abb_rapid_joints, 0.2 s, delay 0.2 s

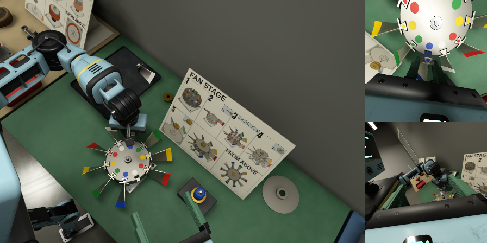R joints 67 46 -4 115 -53 72 -10, 417 -196 1266, 6 100 -7, 95 -8 -31, 110. L joints 107 32 -84 106 -93 94 -50, 463 114 968, 0 -1 -100, -83 56 0, 31. Torso joints 445. Base. Camera 369 -263 1828, 29 35 -89, 86 -50 9
T_ROB_R: MoveAbsJ [66.7,45.5,-3.6,114.6,-53.3,72.0,-9.7], vmax, fine, tool0;
T_ROB_R: g_MoveTo 110.0;
T_ROB_L: MoveAbsJ [106.8,31.7,-84.5,105.8,-93.2,93.6,-50.1], vmax, fine, tool0;
T_ROB_L: g_MoveTo 31.4;
Set_torso [445.2];
Set_base [0.0,0.0,0.0];

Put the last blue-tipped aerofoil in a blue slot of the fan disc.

T_ROB_L: MoveAbsJ [106.7,31.5,-84.7,105.7,-93.5,93.6,-50.5], vmax, fine, tool0;
T_ROB_L: g_MoveTo 0.4;
Set_base [-0.1,-0.1,0.0];
